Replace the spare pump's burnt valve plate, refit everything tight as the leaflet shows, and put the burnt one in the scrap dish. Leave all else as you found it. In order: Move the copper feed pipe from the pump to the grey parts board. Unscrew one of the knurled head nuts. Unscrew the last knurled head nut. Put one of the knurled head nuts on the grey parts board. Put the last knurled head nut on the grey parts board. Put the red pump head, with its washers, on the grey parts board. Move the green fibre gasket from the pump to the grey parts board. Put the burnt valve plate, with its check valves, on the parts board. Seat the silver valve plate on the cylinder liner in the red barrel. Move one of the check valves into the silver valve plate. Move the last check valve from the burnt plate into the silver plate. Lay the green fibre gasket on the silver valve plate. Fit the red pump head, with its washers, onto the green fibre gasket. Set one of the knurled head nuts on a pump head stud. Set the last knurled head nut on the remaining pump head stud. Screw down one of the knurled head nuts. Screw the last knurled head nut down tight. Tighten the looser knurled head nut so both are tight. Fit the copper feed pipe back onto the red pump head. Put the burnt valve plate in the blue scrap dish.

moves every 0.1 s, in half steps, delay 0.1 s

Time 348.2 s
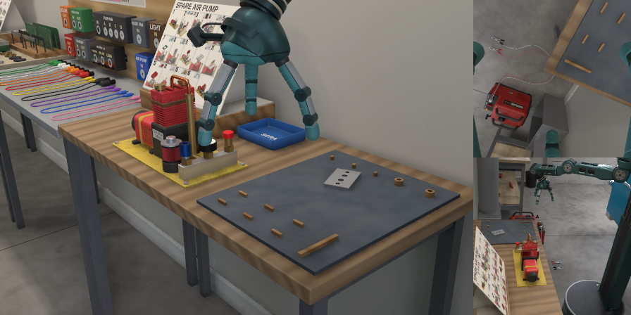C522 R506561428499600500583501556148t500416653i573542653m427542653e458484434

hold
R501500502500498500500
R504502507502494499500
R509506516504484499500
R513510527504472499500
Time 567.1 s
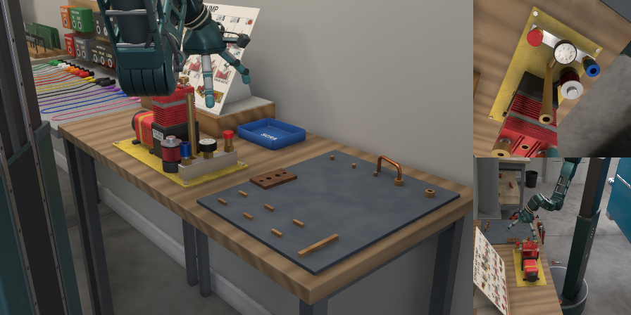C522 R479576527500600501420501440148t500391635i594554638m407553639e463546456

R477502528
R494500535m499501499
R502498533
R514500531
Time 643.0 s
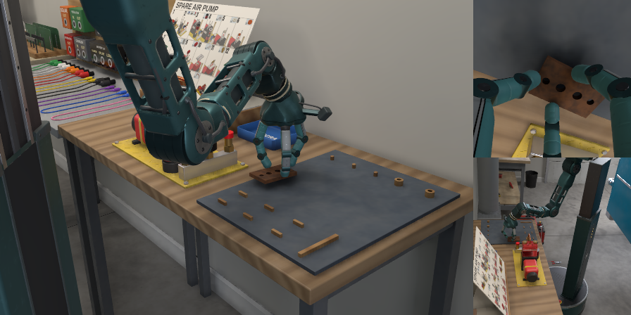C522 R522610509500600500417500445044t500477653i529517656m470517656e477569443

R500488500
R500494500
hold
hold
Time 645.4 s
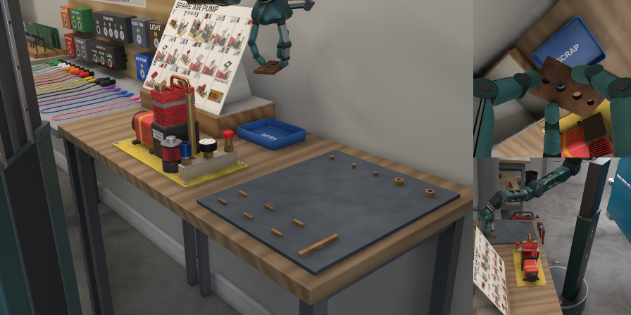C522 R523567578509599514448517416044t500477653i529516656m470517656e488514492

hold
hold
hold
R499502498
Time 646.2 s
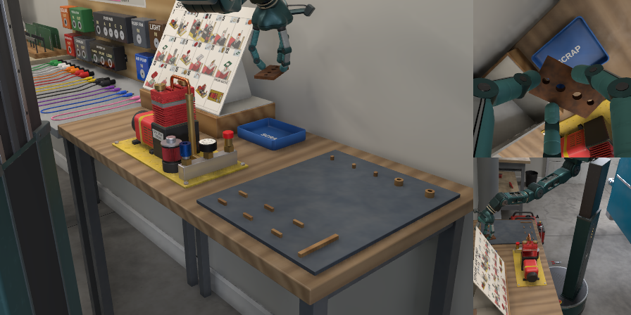C522 R523572578509598515448517416044t500477653i529516656m470517656e488520492

R500550500e500540500
R500544500e500538500
R500538500e500540500
R500540500e500542500
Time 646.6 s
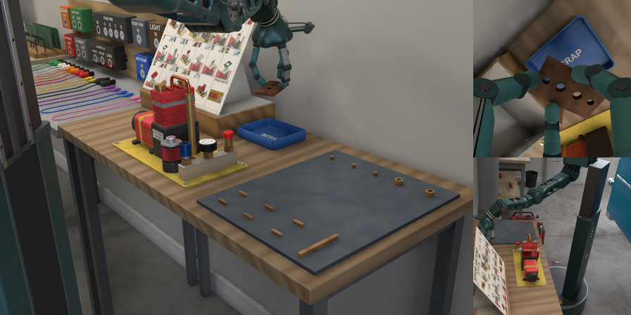C522 R523583578509598515448517416044t500477653i529516656m470517656e488529492

R499542498e500542500
R499538498e500538500
R500532500e500534500
R500534500e501536502
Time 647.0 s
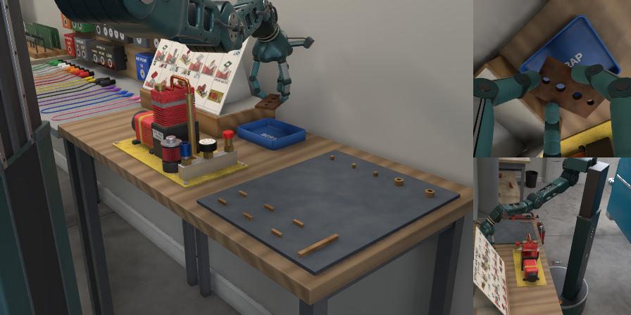C522 R523591578509598515448517416044t500477653i529516656m470517656e488537492

R500538500e500540500
R499540498e500542500
R502536499e500538500
R500536500e500538500
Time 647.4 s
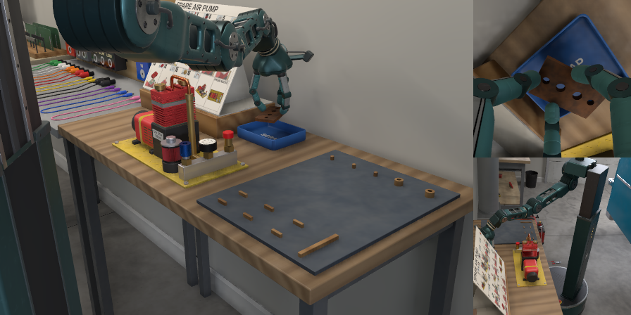C522 R523600578509598515448517416044t500477653i529516656m470517656e488546492

R499540498e500540500
R499536498e500536500
R500528500e500532500
R500518500e501532502
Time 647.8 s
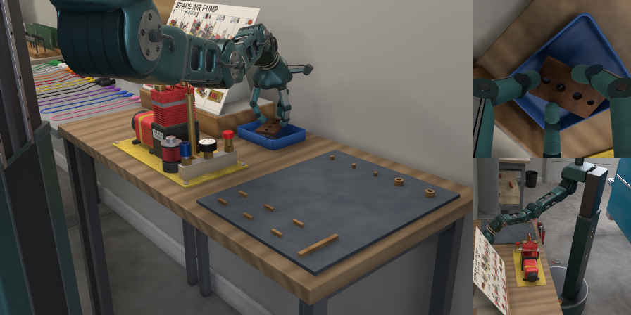C522 R523608578509598515448517416044t500477653i529516656m470517656e488554492

hold
hold
hold
hold
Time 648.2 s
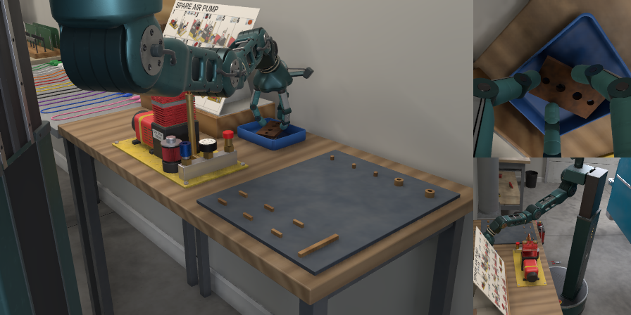C522 R523608578509598515448517416044t500477653i529516656m470517656e488556492

hold
R504508499500504500500
R505512496500510500500
R505514496499512498500
R503514497499510498500
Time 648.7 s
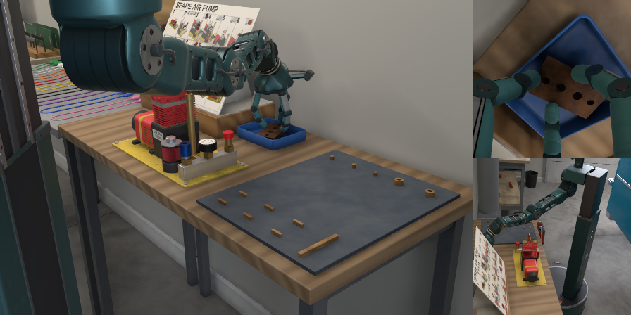C522 R524610578510598515444518419044t500477653i529516656m470517656e488556492

R501510497500506500500
R501508497
R501510497
R500510500
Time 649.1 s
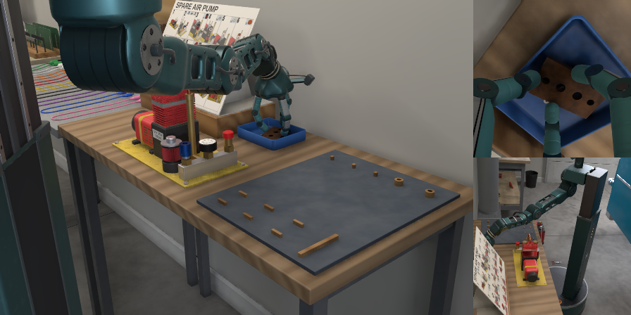C522 R524613577511598514441518421044t500477653i529516656m470517656e488555493

hold
hold
hold
Rt500496500i511506500m489506500
Ri514508500m486508500
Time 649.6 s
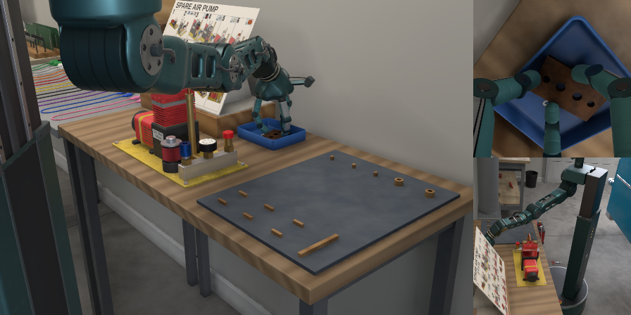C522 R524613578511598514441518421044t500477653i529517656m471517656e488554493

Rm485509500
Ri506503499m493504499
Ri498499498m501499498
Ri496498498m504498498
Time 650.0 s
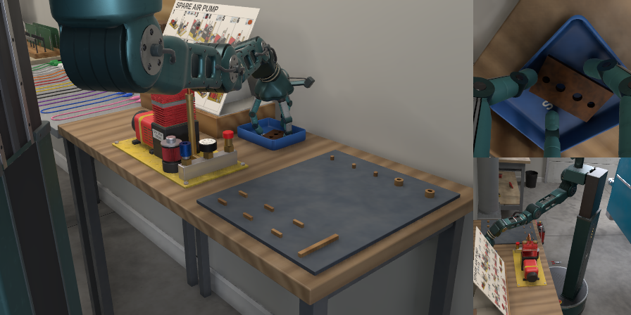C522 R524614578511598514441518421063t500473653i539523655m459524655e488555493

Ri497498498m503498498
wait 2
R499488496i500500499m500500499
R496474493
R495468491
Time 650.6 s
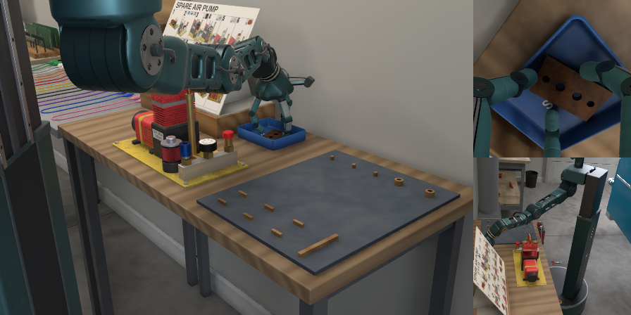C522 R524612577511598514441518421059t500473653i537521653m462522653e487558492

R495470491
R493470492
R494472494
R496482495
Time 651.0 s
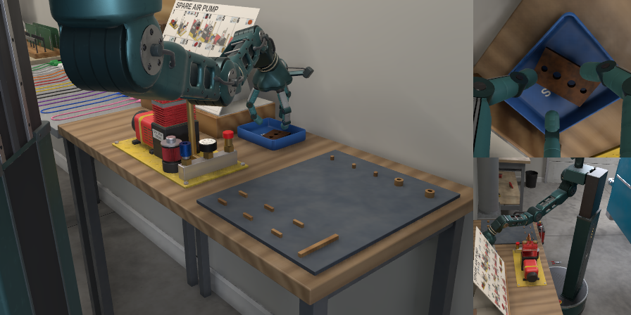C522 R523605575511598514441518421059t500473653i537521652m462522653e487561491

hold
R500500500
hold
R499498498t500489500i496498500m506497500
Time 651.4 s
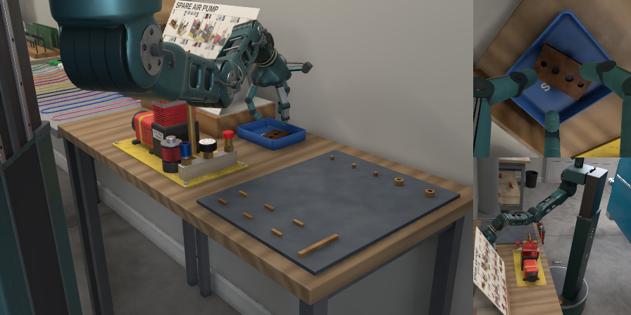C522 R523604575511598514441518421059t500473653i537521652m462522653e487561491

R499488490t500484500i501501500m501500500
R497476482t500481500i506504500m495503500
R495472478t500482500i512507500m488507500
R495474478t500482500i515509500m485509500
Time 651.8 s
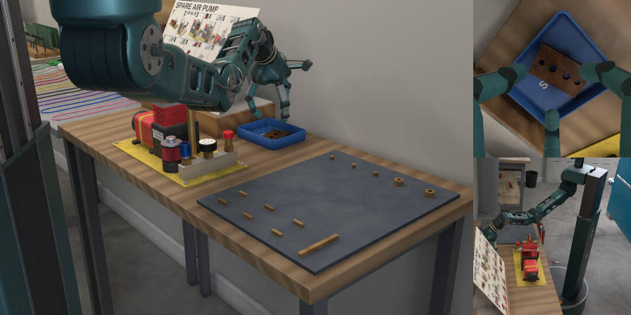C522 R522600573511598514441518421074t500455653i539523652m461523653e486565489

R498484486t500482500i516509500m484509500
Rt500482500i516509500m484509500
Rt500482500i516509500m484509500
Rt500482499i516509499m484509499
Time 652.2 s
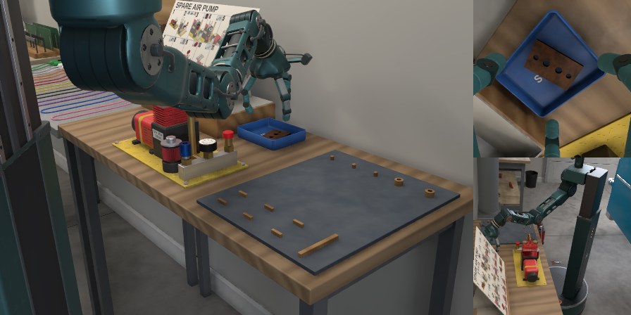C522 R522598570511598514441518421119t500432653i558534653m441534653e486566489

Rt500487499i512507499m488507499
hold
Rt500497500i503502500
Rt500499500
